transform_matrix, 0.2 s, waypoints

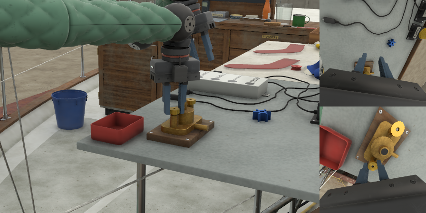R 745 -58 80, 0 0 -100, 81 58 0, 25. L 752 186 160, 36 -4 -93, 92 -19 36, 36. Camera 1072 -1118 424, -31 90 -29, 94 33 2
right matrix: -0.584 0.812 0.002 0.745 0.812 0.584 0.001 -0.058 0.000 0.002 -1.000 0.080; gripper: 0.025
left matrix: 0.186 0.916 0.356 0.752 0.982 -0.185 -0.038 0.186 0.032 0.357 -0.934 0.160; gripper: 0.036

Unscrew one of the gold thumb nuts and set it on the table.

right matrix: -0.904 0.428 0.001 0.745 0.428 0.904 0.001 -0.059 0.000 0.001 -1.000 0.080; gripper: 0.015
left matrix: 0.186 0.916 0.356 0.752 0.982 -0.185 -0.038 0.186 0.031 0.356 -0.934 0.160
